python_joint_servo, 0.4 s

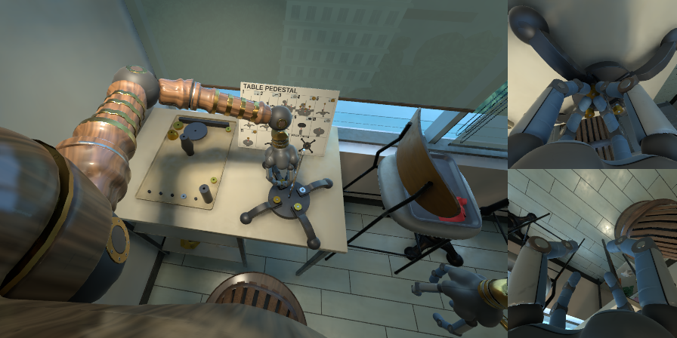R joints 107 89 -128 134 60 -65 -55, 304 -500 933, 0 0 -100, 0 100 0, 80, tips 0 -50 179, 50 0 179, 0 50 179, -50 0 179. L joints 35 79 -112 101 92 -65 -158, 563 48 931, -22 -20 -95, 73 -68 -3, 21, tips 0 22 178, 18 0 177, -3 -19 177, -18 -2 176. Torso joints 470. Base. Camera 101 20 1702, 52 17 -84, 31 -95 0
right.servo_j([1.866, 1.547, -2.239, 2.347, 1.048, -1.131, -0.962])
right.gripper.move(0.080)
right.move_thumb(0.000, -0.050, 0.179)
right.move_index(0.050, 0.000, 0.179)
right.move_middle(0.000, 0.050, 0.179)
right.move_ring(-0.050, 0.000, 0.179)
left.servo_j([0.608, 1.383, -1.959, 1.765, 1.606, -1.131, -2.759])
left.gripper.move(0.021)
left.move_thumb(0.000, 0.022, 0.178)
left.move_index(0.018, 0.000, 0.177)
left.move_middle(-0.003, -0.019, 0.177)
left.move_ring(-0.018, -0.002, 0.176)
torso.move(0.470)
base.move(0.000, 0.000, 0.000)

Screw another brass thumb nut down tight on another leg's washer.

right.servo_j([1.866, 1.547, -2.238, 2.347, 1.049, -1.131, -0.962])
right.gripper.move(0.079)
left.servo_j([0.605, 1.379, -1.961, 1.763, 1.603, -1.128, -2.756])
left.gripper.move(0.026)
left.move_thumb(0.000, 0.025, 0.179)
left.move_index(0.021, -0.001, 0.176)
left.move_middle(-0.003, -0.022, 0.177)
left.move_ring(-0.021, -0.002, 0.176)
